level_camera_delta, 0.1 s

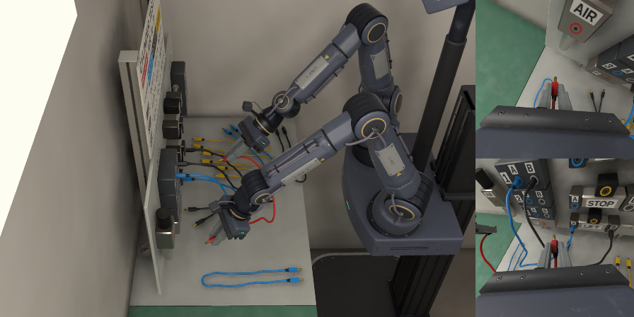R -18 1214 1229, -72 62 -31, -32 10 94, 13. L -56 1267 967, -49 87 -4, -33 -14 93, 12. Base. Camera 1466, 0 71 71, 100 0 0

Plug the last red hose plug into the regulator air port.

R471541476493511494487 L474478476490514515488 B500500500
